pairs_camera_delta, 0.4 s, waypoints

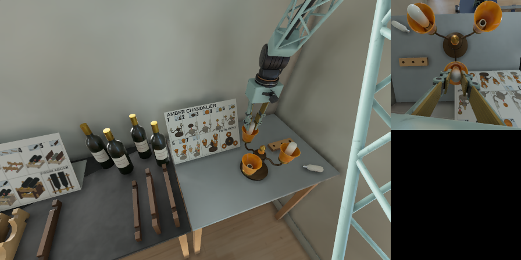R 288 -25 825, 0 72 69, -99 11 -11, 31. Base. Camera 780, 0 -72 -69

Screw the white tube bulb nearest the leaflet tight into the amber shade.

position x=+0 y=+0 z=-1 rotation rx=+0.0 ry=+0.0 rz=+0.0 grip=+10 | base forward=+0 left=+0 turn_left=+0.1
